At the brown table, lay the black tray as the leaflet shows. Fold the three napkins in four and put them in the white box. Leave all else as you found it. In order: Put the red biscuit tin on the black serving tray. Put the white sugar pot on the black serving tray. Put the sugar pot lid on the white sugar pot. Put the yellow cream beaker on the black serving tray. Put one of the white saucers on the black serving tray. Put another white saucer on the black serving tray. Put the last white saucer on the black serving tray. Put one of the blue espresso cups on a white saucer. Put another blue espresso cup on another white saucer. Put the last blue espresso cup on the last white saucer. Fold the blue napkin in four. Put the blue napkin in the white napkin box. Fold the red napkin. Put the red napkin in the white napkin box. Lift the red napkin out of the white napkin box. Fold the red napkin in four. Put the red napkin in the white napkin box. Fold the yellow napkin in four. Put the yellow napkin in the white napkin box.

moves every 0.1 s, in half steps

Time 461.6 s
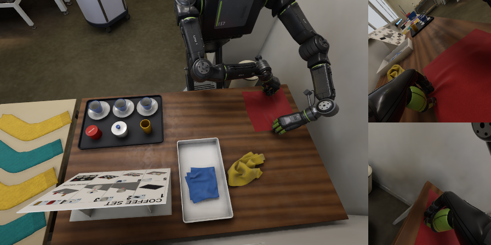C563 R620697402503600500600497507000t515538625i521552626m504553626r487547622l473549610e520644388 L624696342500600500599500514012t515468625i521441625m504441625r487445622l472443610e650634415

Rt500507500m500494500 Lt500492499i500504500m500505500r500506499l500506500
Rt500506499m500499499 Lt500493499i500505500m500505500r500506499l500506500
Rt501514495i499492497m501497498 Lt500494500i500505500m500505500
Rt502522491i499487495m501495497 Lt500495500i500505500m500505500
Rt503526489i498485494m501493497 Lt500494500i500505499m500505500
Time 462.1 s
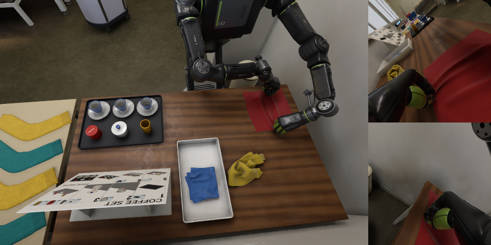C563 R620697402503600500600497507000t514542625i522549625m504548625r487547622l473549610e520644388 L623696342500600500599500514000t515462625i521448626m504448626r487453621l472451610e650634415

Lt500492500i500506499m500505500
Lt501491497m500502499
Rt504519491i496490495m500495497 Lt502481492i499510496m500505497
Lt503470489i498516494m501509496
Lt503469488i498516493
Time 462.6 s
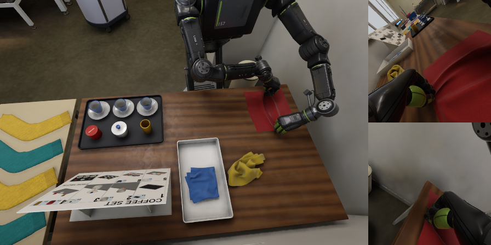C563 R620697402503600500600497507000t511547623i518546624m504549625r487547622l473549610e520644389 L623696342500600500599500514000t514460626i521449626m504452625r487453621l472451610e650634415

hold
Ri501489495
hold
hold
hold
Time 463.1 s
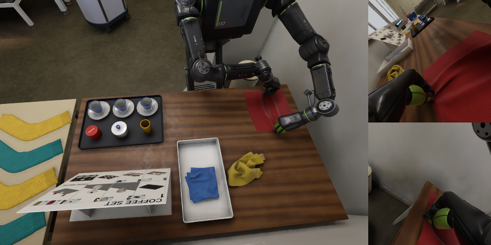C563 R620697402503600500600497507000t513548623i522545624m504549625r487547622l473549610e520644389 L623695342499600500599501514000t512459625i519450625m504451626r487453621l472451610e650634415

hold
hold
Lm500509495
hold
hold
